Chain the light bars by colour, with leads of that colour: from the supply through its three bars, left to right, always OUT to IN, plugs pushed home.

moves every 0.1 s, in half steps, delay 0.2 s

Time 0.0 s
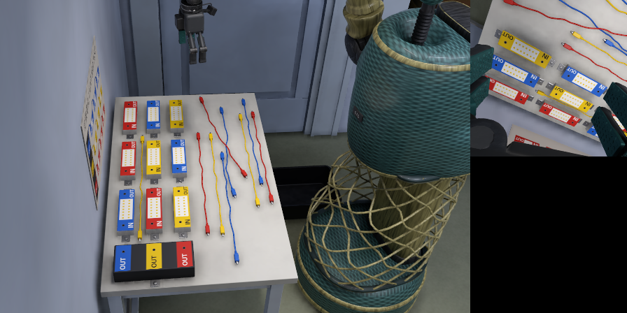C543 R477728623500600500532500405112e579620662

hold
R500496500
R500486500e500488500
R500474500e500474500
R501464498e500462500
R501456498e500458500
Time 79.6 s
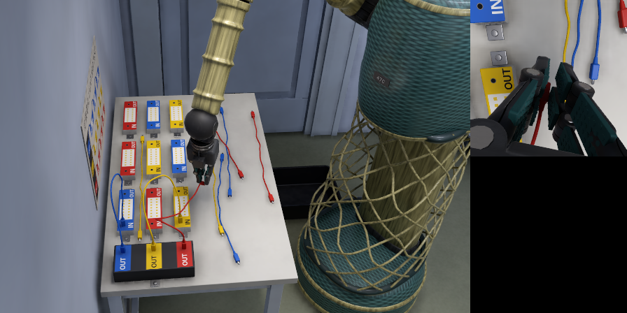C543 R490781541501600507596501473011e522626600

R489502479443516519500
R477504480445514521500
R462504480450512520500
R428504479470508513500
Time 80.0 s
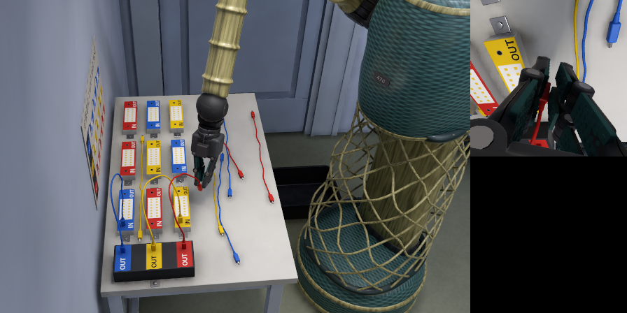C543 R487781536484591462592500462011e521621607

R398502477
R384500465
R392500453
R424500428
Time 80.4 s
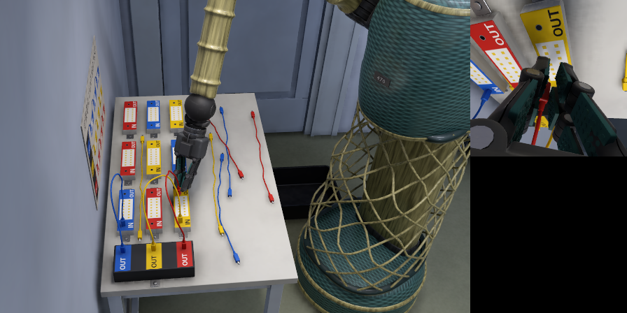C543 R468781530481587456591500460011e511630614

R460504409
R485518426
R496528459
R501520487
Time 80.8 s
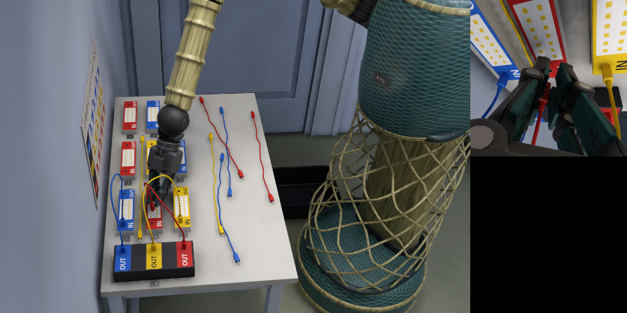C543 R457783514481588456591500459011e506642610

hold
R503500500
hold
R501500498
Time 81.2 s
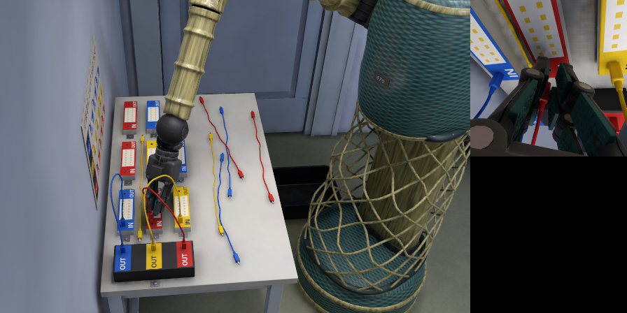C543 R457785513480587455591500459011e506644608

hold
hold
hold
R501502498
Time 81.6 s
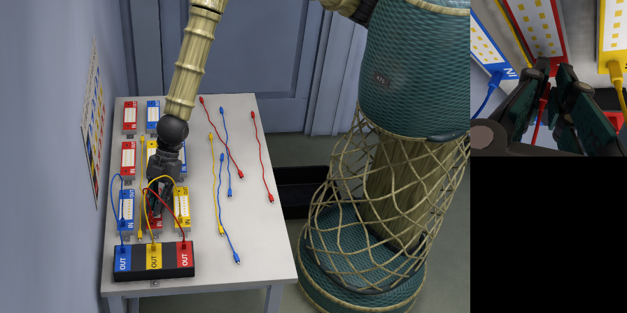C543 R457786513480587455591500459011e506644608

R501506498499500502500
R500510500
R500510500
R500510500
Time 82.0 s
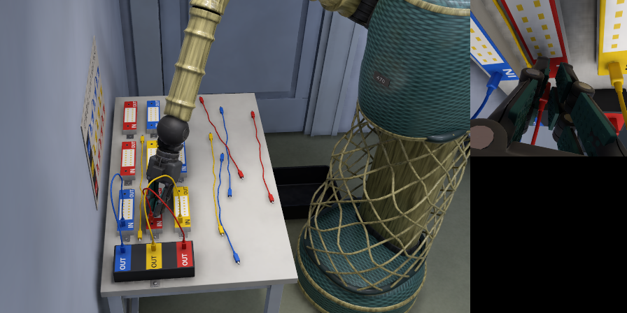C543 R457787513480587455591500459011e506645607

R500510500
R501510498
R501510498501500498500
R501510498505500497500
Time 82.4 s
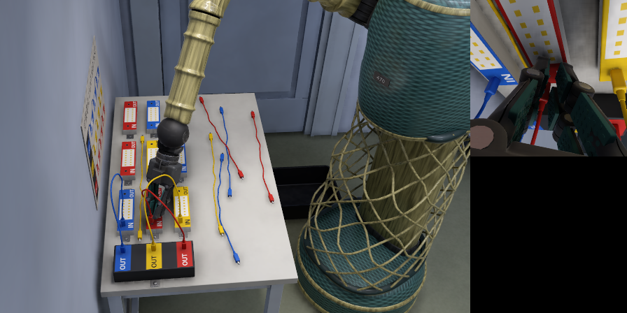C543 R457789513480587455591500459011e505647606

R500512500510500495500
R502514501512500495500
R503516503514500493500
R502520504515500492500
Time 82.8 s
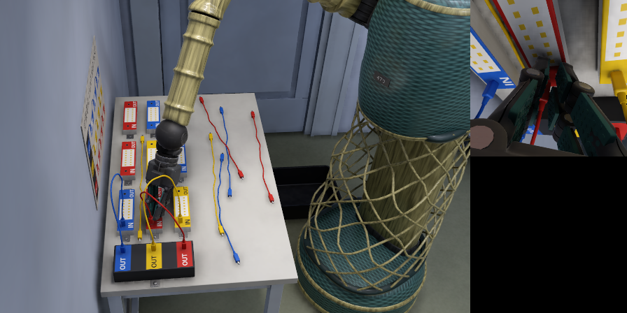C543 R457789512482589459591500459011e505648605

R502524504516500490500
R502528504518500492500
R503532503518500492500
R503534503517500493500
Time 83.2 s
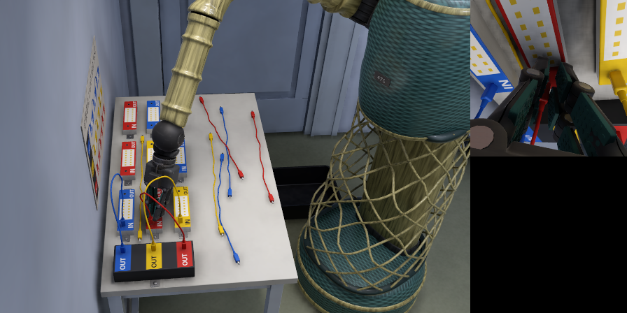C543 R457790512485593466591500460011e505649603

R503538503
R502534501507500495500
R502538501
R502544501
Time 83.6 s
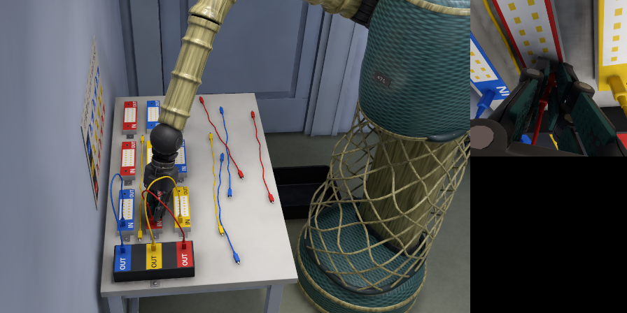C543 R457791513486594470591500460011e506650602

R497504497500500500500
hold
hold
hold
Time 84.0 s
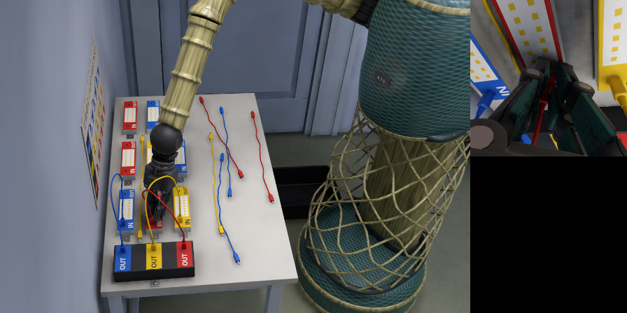C543 R457791513487594470592500460011e506650602

hold
hold
R497508497
R497510497
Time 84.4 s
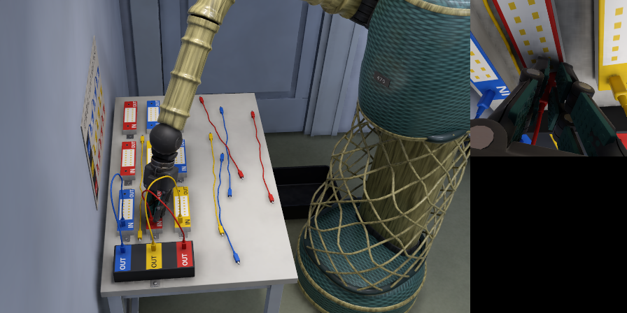C543 R457791513487594470592500460011e506650602

hold
hold
R498502499
hold
hold
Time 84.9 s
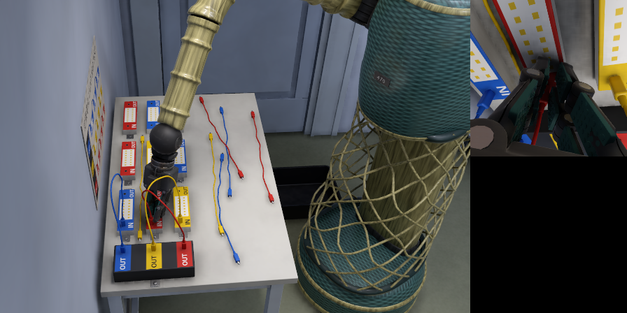C543 R457791513487594470592500460011e506650602

hold
R500500500
hold
hold
hold
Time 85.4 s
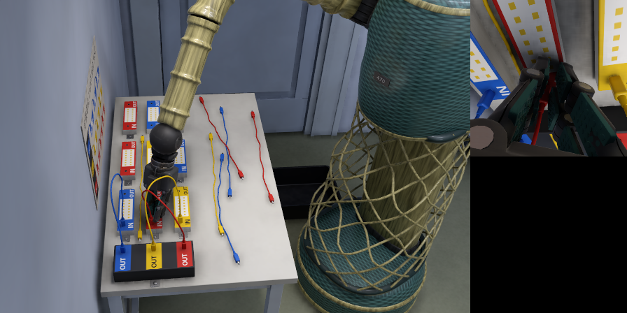C543 R457791513486594470592500460011e506650602

R500500500500500500515
hold
hold
hold
R502498501
